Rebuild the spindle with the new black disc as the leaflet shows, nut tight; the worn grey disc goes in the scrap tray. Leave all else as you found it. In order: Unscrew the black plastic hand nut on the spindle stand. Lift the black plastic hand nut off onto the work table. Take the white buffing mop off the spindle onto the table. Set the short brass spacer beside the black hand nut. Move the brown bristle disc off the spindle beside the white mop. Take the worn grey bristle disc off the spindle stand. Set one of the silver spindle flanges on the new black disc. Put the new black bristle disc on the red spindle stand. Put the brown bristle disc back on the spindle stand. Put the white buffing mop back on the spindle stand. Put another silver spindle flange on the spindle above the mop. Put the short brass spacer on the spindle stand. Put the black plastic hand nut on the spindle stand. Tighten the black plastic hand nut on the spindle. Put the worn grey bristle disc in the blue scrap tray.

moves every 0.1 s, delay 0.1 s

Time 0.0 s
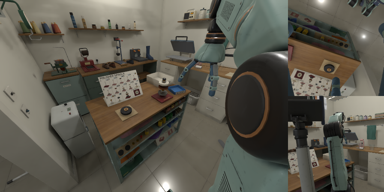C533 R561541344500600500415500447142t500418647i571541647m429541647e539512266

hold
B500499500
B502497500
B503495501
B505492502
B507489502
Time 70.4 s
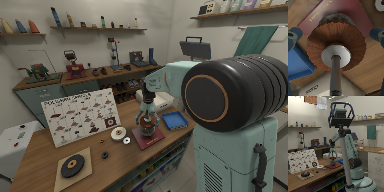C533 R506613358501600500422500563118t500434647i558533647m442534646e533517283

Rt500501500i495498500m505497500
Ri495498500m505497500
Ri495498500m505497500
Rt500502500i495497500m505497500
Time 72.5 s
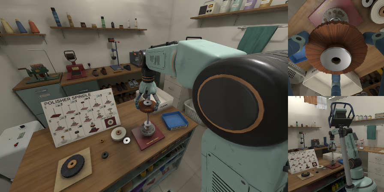C533 R505581358500600501422500562094t500445646i547528646m452528646e535515277

R452501503500494500500
R450503502500494500500
R451509502500494501500
R454517502500494501500
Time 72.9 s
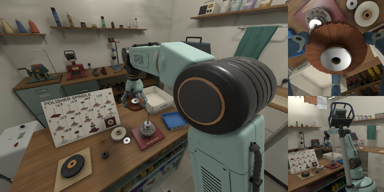C533 R486580359501600501417501556094t500445646i547528646m452528646e529518284

R462529502500493501500
R470539502500493501500
R478544501500494501500
R481547501500494501500
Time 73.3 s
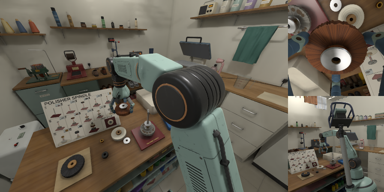C533 R469592360501600500412500547094t500445646i547528646m452528646e521524290

R483548500500494500500
R483547500500494500500
R483543501500495501500
R486539501500495501500
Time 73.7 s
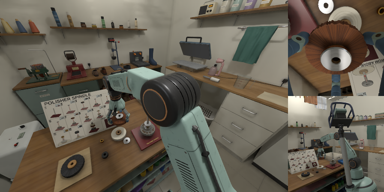C533 R461613360501600500408501539094t500445646i547528646m452528646e514529295

R490529500
R493518500501498500500
R497508500i450470478m552472479
hold
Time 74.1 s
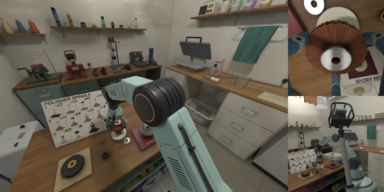C533 R456626361501600500406501534094t500445646i547528646m452528646e510534299

R500500500500500501500
hold
hold
R501507495499500499500
